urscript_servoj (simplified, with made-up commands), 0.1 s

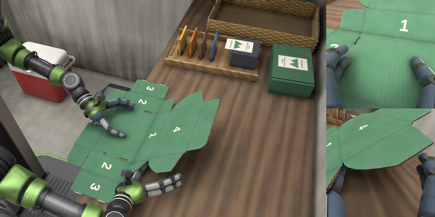R joints 0 24 52 70 -93 -32, 644 4 879, 50 86 -7, 81 -43 40, 126, tips 0 -75 145, 12 74 146, -12 74 147. L joints -5 -34 112 68 -26 26, 440 182 839, 90 20 -39, 18 -98 -7, 113, tips 0 65 146, 12 -65 147, -12 -65 146. Torso joints 628. Base. Camera 810 -442 1687, -23 63 -74, 94 33 0
right: servoj([-0.0025, 0.4198, 0.9033, 1.2279, -1.6231, -0.5622])
right: rq_move(0)
right: set_thumb([0.000, -0.075, 0.145])
right: set_index([0.012, 0.074, 0.146])
right: set_middle([-0.012, 0.074, 0.147])
left: servoj([-0.0898, -0.5971, 1.9572, 1.1949, -0.4508, 0.4561])
left: rq_move(26)
left: set_thumb([0.000, 0.065, 0.146])
left: set_index([0.012, -0.065, 0.147])
left: set_middle([-0.012, -0.065, 0.146])
set_torso([0.628])
set_base([0.000, 0.000, 0.0000])

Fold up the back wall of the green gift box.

right: servoj([0.0005, 0.4289, 0.8820, 1.2413, -1.6379, -0.5962])
right: set_thumb([0.000, -0.076, 0.145])
right: set_index([0.012, 0.074, 0.147])
left: servoj([-0.1077, -0.5856, 1.9398, 1.0912, -0.4305, 0.5358])
left: rq_move(23)
left: set_thumb([0.000, 0.067, 0.146])
left: set_middle([-0.012, -0.064, 0.146])
